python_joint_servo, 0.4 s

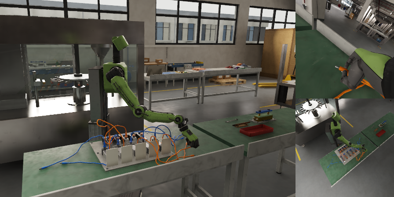R joints 36 18 54 -56 39, 664 -376 902, 9 11 -99, 74 -68 -1, 0, tips 18 36 106, 19 56 108, 7 44 63, -10 42 56. Torso joints 820. Base. Camera 492 -1916 1629, -9 97 -24, 100 10 1
arm.servo_j([0.624, 0.322, 0.934, -0.981, 0.679])
arm.gripper.move(0.000)
arm.move_thumb(0.018, 0.036, 0.106)
arm.move_index(0.019, 0.056, 0.108)
arm.move_middle(0.007, 0.044, 0.063)
arm.move_ring(-0.010, 0.042, 0.056)
torso.move(0.820)
base.move(0.000, 0.000, 0.000)

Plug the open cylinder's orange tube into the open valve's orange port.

arm.servo_j([0.729, 0.363, 1.077, -1.243, 0.470])
arm.move_thumb(0.019, 0.048, 0.098)
arm.move_index(0.022, 0.042, 0.099)
